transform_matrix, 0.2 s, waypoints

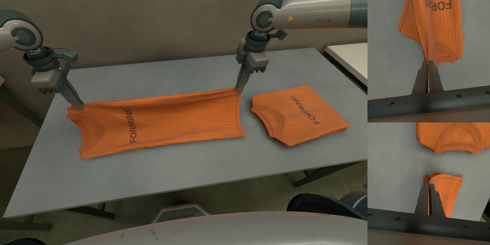R 566 -295 952, -1 0 -100, -100 -2 1, 4. L 559 317 953, -1 0 -100, -100 -1 1, 5. Base. Head -8 55. Camera 127 -10 1394, 56 -8 -82, -14 -99 0
right matrix: 0.017 -1.000 -0.015 0.566 -1.000 -0.017 -0.002 -0.295 0.001 0.015 -1.000 0.952; gripper: 0.004
left matrix: 0.011 -1.000 -0.014 0.559 -1.000 -0.011 0.003 0.317 -0.003 0.014 -1.000 0.953; gripper: 0.005
base: 0.000 0.000 0.000
head: -0.139 0.961

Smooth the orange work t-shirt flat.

right matrix: 0.016 -1.000 0.002 0.585 -1.000 -0.016 0.000 -0.295 0.001 -0.001 -1.000 0.930; gripper: 0.003
left matrix: 0.012 -1.000 0.004 0.579 -1.000 -0.012 -0.003 0.316 0.003 -0.004 -1.000 0.930; gripper: 0.002
head: -0.132 0.961
